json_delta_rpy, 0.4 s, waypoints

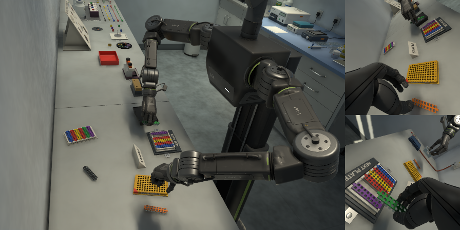R 352 -140 84, 13 -2 -99, 14 99 -1, 12, tips 13 28 104, 20 52 106, 5 53 105, -8 35 48, -18 34 44. L 433 258 129, 0 0 -100, -34 94 0, 24, tips 12 -21 104, 20 -57 105, 5 -58 105, -8 -34 56, -18 -33 50. Base. Camera 709 784 810, -37 -74 -56, -92 37 12

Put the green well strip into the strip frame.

{"right": {"position": {"x": -40.7, "y": 32.2, "z": -32.2}, "rotation": {"roll": -0.3, "pitch": -2.7, "yaw": 3.5}, "grip": 0.00, "thumb": {"thumb_x": 1.0, "thumb_y": 13.0, "thumb_z": -3.9}, "index": {"index_x": -1.3, "index_y": -7.1, "index_z": -2.4}, "middle": {"middle_x": 0.1, "middle_y": -6.2, "middle_z": -2.5}, "ring": {"ring_x": -0.2, "ring_y": -0.3, "ring_z": 0.4}, "little": {"little_x": 0.3, "little_y": 0.0, "little_z": 0.0}}, "left": {"position": {"x": 0.1, "y": -0.1, "z": 0.0}, "thumb": {"thumb_x": 0.3, "thumb_y": -0.7, "thumb_z": 0.0}, "index": {"index_x": 0.1, "index_y": -0.6, "index_z": 0.5}, "middle": {"middle_x": 0.0, "middle_y": -0.5, "middle_z": 0.4}, "ring": {"ring_x": 0.0, "ring_y": 0.1, "ring_z": -0.1}, "little": {"little_x": 0.2, "little_y": 0.0, "little_z": 0.1}}, "base": {"forward": -0.2, "left": -0.1, "turn_left": 0.0}}
